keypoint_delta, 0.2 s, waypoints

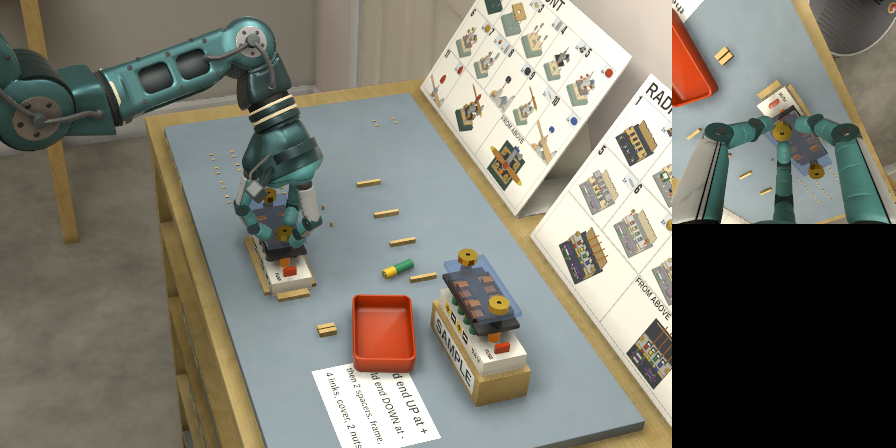R -52 798 1038, 0 100 1, -68 -1 74, 30, tips 0 -24 152, 20 11 152, -20 11 152. Base. Camera 1737, 1 61 80, 100 -2 0

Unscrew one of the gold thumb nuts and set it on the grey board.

R501500500480499483520500515t500499500i501500501m500500500 B500500500
